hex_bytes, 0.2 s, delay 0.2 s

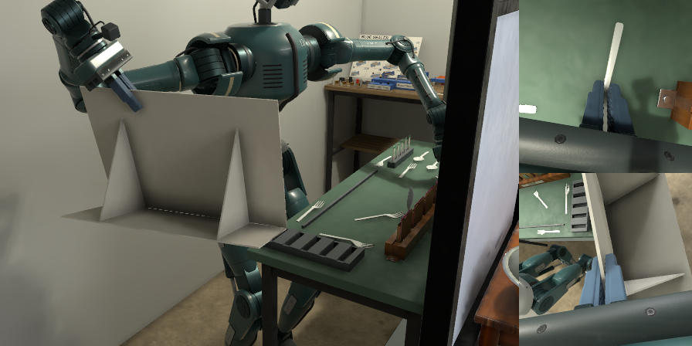R -247 231 1037, 58 81 3, -31 26 -91, 3. L 624 605 1580, 30 93 -22, -61 1 -79, 6. Base. Camera 623, 0 34 94, 100 1 0

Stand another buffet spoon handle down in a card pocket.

800800800800800800FFF85183D79087E7F8943FFF800800800
